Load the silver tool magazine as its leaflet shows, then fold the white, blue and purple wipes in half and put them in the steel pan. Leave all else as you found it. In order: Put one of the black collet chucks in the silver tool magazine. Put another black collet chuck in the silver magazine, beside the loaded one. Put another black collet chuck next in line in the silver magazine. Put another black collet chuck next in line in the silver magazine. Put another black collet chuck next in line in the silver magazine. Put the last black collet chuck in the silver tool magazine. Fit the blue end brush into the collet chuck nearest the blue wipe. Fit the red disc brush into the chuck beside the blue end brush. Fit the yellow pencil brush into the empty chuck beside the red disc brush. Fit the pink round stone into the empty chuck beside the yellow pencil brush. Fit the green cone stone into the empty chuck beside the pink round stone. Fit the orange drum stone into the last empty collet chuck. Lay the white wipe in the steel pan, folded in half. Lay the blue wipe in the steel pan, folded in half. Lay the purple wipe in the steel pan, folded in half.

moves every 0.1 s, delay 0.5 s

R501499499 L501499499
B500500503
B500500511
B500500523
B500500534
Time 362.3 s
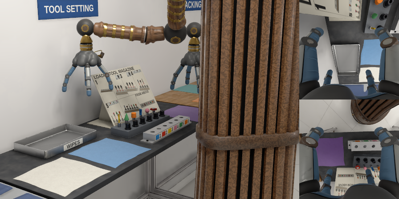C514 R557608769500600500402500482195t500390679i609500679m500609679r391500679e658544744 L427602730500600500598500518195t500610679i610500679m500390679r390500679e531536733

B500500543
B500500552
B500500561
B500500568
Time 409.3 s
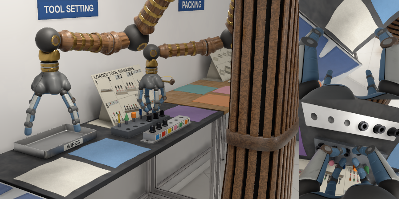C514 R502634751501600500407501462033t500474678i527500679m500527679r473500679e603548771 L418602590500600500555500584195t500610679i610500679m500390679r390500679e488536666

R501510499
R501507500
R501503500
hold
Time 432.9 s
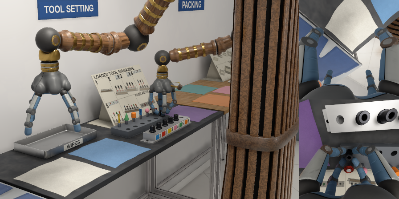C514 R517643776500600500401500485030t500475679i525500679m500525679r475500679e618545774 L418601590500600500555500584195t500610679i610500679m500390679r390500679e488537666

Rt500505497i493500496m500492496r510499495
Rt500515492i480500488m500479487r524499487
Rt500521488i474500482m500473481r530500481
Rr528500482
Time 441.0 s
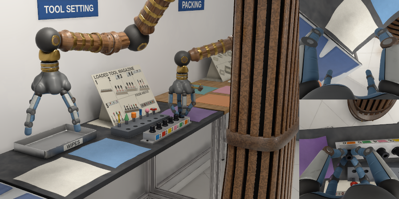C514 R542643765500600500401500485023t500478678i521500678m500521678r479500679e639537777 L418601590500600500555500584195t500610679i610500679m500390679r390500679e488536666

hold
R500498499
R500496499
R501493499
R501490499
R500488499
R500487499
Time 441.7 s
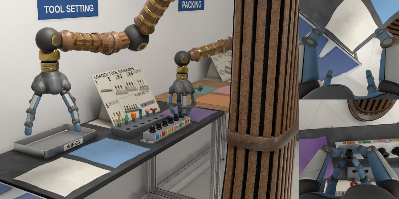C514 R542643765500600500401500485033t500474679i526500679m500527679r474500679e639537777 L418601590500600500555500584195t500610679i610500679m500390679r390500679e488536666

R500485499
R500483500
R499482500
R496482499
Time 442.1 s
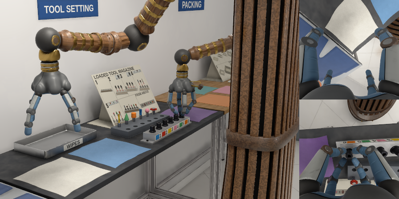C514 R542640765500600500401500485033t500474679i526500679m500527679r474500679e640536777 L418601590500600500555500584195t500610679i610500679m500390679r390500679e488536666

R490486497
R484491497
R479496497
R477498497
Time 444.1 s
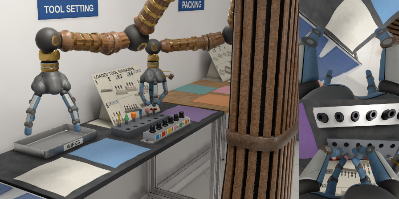C514 R503628762501600500402500482032t500474679i526500679m500527679r474500679e603543778 L418602590500600500555500584195t500610679i610500679m500390679r390500679e488536666

R492515499
R498517499
R500517500
R501515500
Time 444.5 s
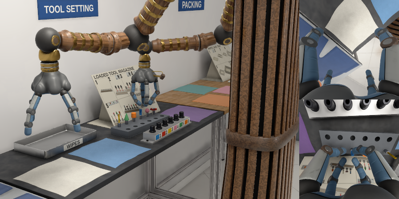C514 R492628762501600500402500482032t500474679i526500679m500527679r474500679e594543776 L418602590500600500555500584195t500610679i610500679m500390679r390500679e488536666

R501514500
R501513499
R501511499
R501509500
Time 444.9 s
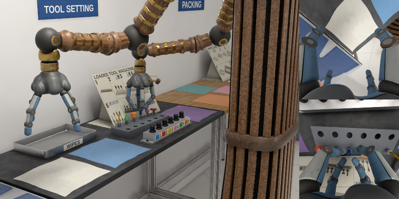C514 R489634762500600500402500482032t500474679i526500679m500527679r474500679e591544775 L417602590500600500555500584195t500610679i610500679m500390679r390500679e488536666

R502507500
R501505500
R501503500
hold
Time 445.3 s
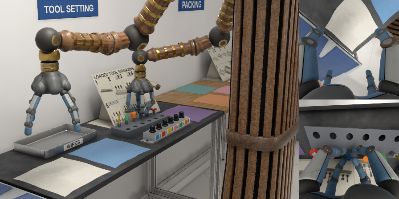C514 R489642762500600500402500482032t500474679i526500679m500527679r474500679e590546772 L418602590500600500555500584195t500610679i610500679m500390679r390500679e488536666

hold
hold
Rt500505500i495500500m500494500r505500500
hold
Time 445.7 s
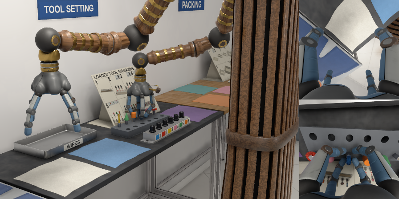C514 R489645762500600500402500482032t500474679i526500679m500527679r474500679e589546771 L418602590500600500555500584195t500610679i610500679m500390679r390500679e488536666

Rt500505500i494500500m500494500r505500500
Rt500505500i494500500m500494500r506500500
Rt500505500i494500500m500494500r506500500
Rt500505500i494500500m500494500r506500500
R501499499t500505500i494500499m500493499r506500499
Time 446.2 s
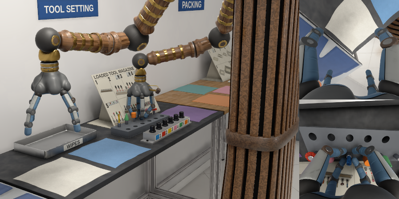C514 R489645762500600500402500482025t500478679i523500679m500523679r477500679e589547771 L418602590500600500555500584195t500610679i610500679m500390679r390500679e488536666

Rt500500499i496500499m500498499r506500499
Rt500510494i485500491m500484491r515500491
Rt500520487i472500481m500471480r528500481
Rt500527482i462500471m500462471r537500471
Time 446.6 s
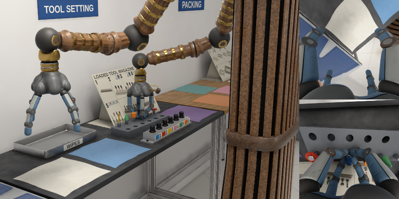C514 R489645762500600500402500482015t500483679i518500679m500517680r482500679e589547771 L418602590500600500555500584195t500610679i610500679m500390679r390500679e488536666

Ri463500472
Rt500525483
hold
hold
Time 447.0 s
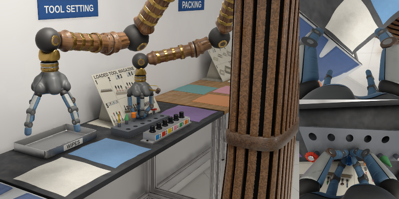C514 R489645762500600500402500482010t500485679i515500679m500515679r485500679e589547771 L418602590500600500555500584195t500610679i610500679m500390679r390500679e488536666

R501497500
R501494500
R501492500
R501490499
R501489500e497496507
R501488500
R501486499
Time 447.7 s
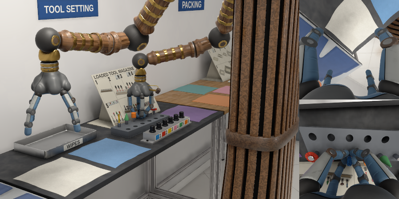C514 R489645762500600500402500482009t500486678i514500679m500514679r486501679e590546772 L418602590500600500555500584195t500610679i610500679m500390679r390500679e488536666

R501484499
R501483499
R501483499
R501481499
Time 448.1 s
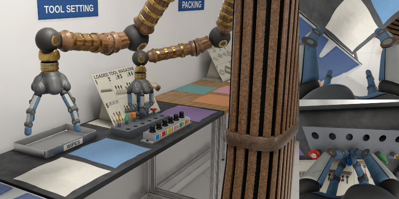C514 R489641762500600500402500482009t500486678i514500679m500514679r486501679e590546773 L418602590500600500555500584195t500610679i610500679m500390679r390500679e488537666

R503481498
R506483493
R508486488
R511492484
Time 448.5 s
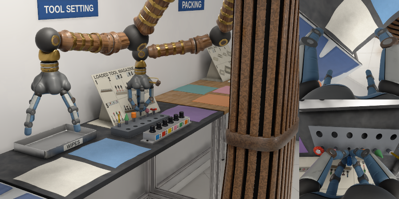C514 R489634762499600500402499482009t500486678i514500679m500514679r486501679e591544775 L418602590500600500555500584195t500610679i610500679m500390679r390500679e488537666

R513497482
R514499481
R513499480
R512500479e503502496
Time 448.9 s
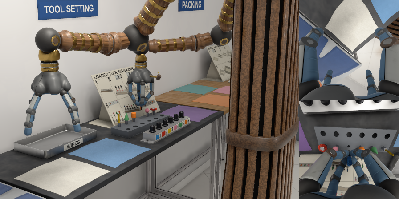C514 R490627760499600500402499482009t500486678i514500679m500514679r486501679e593544776 L418602590500600500555500584195t500610679i610500679m500390679r390500679e488537666

R510500478
R506499477
R503499475
R500499476
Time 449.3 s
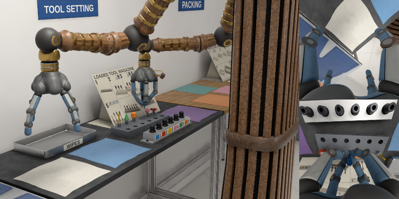C514 R495625752499600500402499482009t500486678i514500679m500514679r486501679e598546773 L418602590500600500555500584195t500610679i610500679m500390679r390500679e488537666

R498500476
R498500476
R498499476r536498472
R498499477
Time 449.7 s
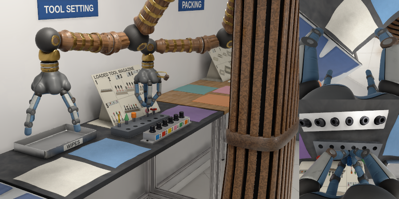C514 R498625742499600500402499482009t500486678i514500679m500514679r486501679e598548771 L418602590500600500555500584195t500610679i610500679m500390679r390500679e488536666

R498499477
R500499478
R501499479
R503499480
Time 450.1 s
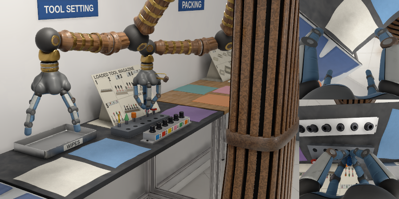C514 R497625733500600500402500482009t500486678i514500679m500514679r486501679e596550767 L418602590500600500555500584195t500610679i610500679m500390679r390500679e488536666

R506500482
R509500483
R511499484
R510499486
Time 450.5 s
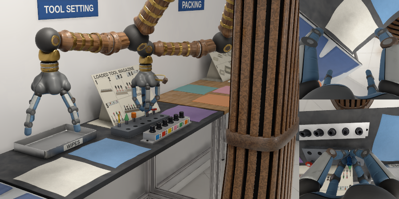C514 R496625722500600500402500482009t500486678i514500679m500514679r486500678e592553762 L417602590500600500555500584195t500610679i610500679m500390679r390500679e488536666

R510500488
R509500490
R508501490
R507503492
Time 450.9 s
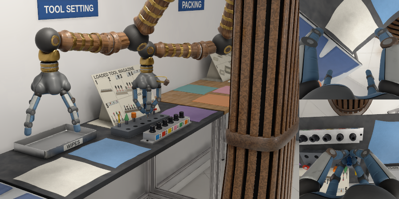C514 R498625715500600500402500482009t500486678i514500679m500514679r486500678e592554759 L417602590500600500555500584195t500610679i610500679m500390679r390500679e488536666

R506504494
R504504497
R502504498
hold
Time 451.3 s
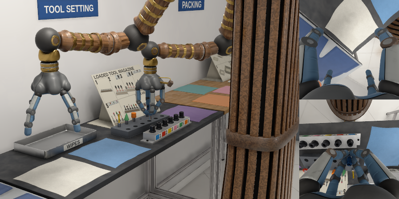C514 R501625709500600500402500482009t500486678i514500679m500514679r486500678e594554758 L418602590500600500555500584195t500610679i610500679m500390679r390500679e488536666

hold
hold
hold
R502500500
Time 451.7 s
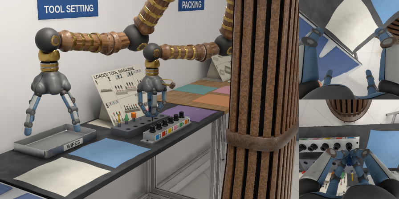C514 R503627706500600500402500482009t500486678i514500679m500514679r486500678e594555758 L417602590500600500555500584195t500610679i610500679m500390679r390500679e488536666

R502500501
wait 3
R502501500
R502503499
R502504500
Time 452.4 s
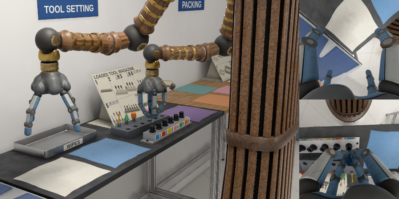C514 R504628706500600500402500482009t500486678i514500679m500514679r486500678e594555758 L417602590500600500555500584195t500610679i610500679m500390679r390500679e488536666

R502505500
R501505500
R501505500
R501505500
R501505500
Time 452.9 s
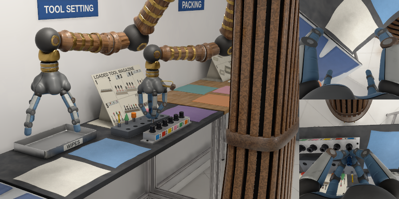C514 R504629706500600500402500482009t500486678i514500679m500514679r486500678e595555758 L417602590500600500555500584195t500610679i610500679m500390679r390500679e488536666

R501504500
R502504500
R502505500
R501505500
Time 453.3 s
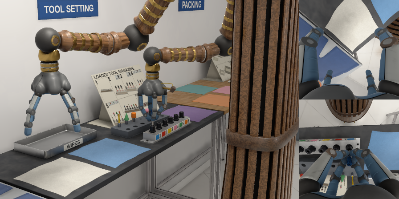C514 R504632706500600500402500482009t500486678i514500679m500514679r486500678e595555757 L417602590500600500555500584195t500610679i610500679m500390679r390500679e488536666

R501505500
R501505500
R501505499
R502505500
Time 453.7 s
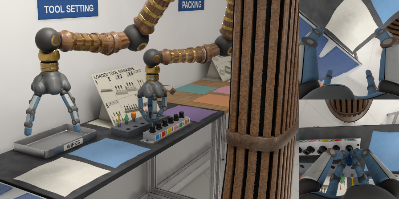C514 R504634706500600500402500482009t500486678i514500679m500514679r486500678e595555757 L417602590500600500555500584195t500610679i610500679m500390679r390500679e488536666

R502503500
R501502500
hold
Rt501524484i463500472m499464472
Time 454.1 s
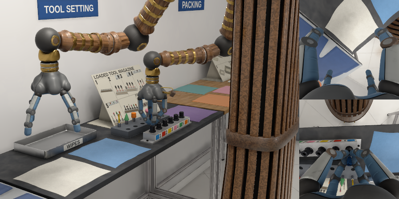C514 R504636706500600500402500482009t500486678i514500679m500514679r486500678e595555757 L417602590500600500555500584195t500610679i610500679m500390679r390500679e488536666

hold
R501499500
hold
hold
hold
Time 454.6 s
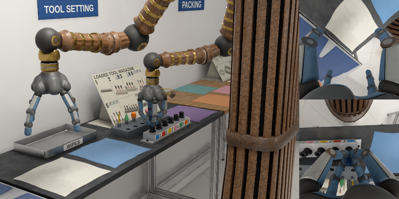C514 R504637706500600500402500482009t500486678i514500678m500514679r486500678e594555757 L418602590500600500555500584195t500610679i610500679m500390679r390500679e488536666

R501500500t500515491i476500485m500477485r523499485
Rt500503499i496500498m500496498r504500498
Rt500499500i501500500m500501500r499500500
Rt500499500i501500500m500501500r499500500
Rt500498499i501500499m500501499r499500499
Rt500498499i502500499m500502499r498500499
Rt500492499i508500499m500508499r492500499
Rt500492500i509500500m500509500r491500500
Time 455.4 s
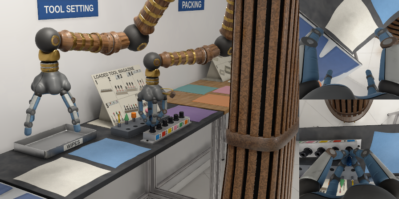C514 R504637706500600500402500482012t500484679i516500679m500516679r484500679e594555757 L418602590500600500555500584195t500610679i610500679m500390679r390500679e488536666

Rt500495501i507500501m500507501r493500501
Ri503500501m500503501r497500501
hold
Ri499500500
hold
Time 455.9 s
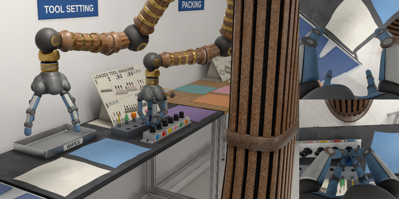C514 R504637706500600500402500482022t500478678i521500678m500520678r480500678e594555757 L417602590500600500555500584195t500610679i610500679m500390679r390500679e488536666

hold
R502498500t500496500i504500500m500504500r496500500
R502497500t500490500i510500500m500510500r490500500
R502493500
R501489500
R501486500
R501484500
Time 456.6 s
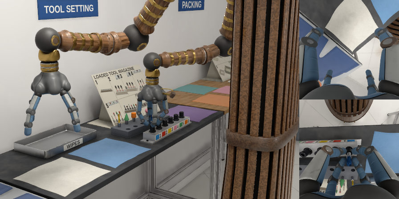C514 R504637706500600500402500482030t500475679i525500679m500525679r475500679e594555757 L417602590500600500555500584195t500610679i610500679m500390679r390500679e488536666

R501482501
R501480501
R501478502
R501478505
